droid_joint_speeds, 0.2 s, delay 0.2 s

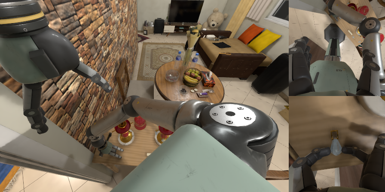R joints 61 -2 -115 59 -57 -13 -68, 454 12 1, -1 -2 -100, -75 -66 2, 23, tips 0 -23 129, 23 96 135, 0 18 130, -23 96 134. L joints 152 10 -97 106 -73 60 -79, 335 -27 671, 0 0 -100, 0 -100 0, 126, tips 0 76 145, 23 -74 147, 0 -74 147, -23 -74 147. Torso joints 856. Base. Camera 116 -50 862, 52 -42 -74, -63 -78 0

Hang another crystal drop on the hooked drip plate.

[0.11, 0.03, 0.06, 0.25, -0.14, -0.09, 0.13, 0.96, 0.000, 0.000, 0.000, 0.000, 0.000, 0.000, 0.000, -0.010, 0.003, 0.000, 0.005, -0.006, 0.00, 0.00, 0.01, 0.01, 0.00, 0.00, 0.01, 0.00, 0.000, 0.000, 0.000, 0.000, 0.000, 0.000, 0.000, 0.000, 0.000, 0.000, 0.000, 0.000, 0.000, 0.000, 0.000, 0.00]
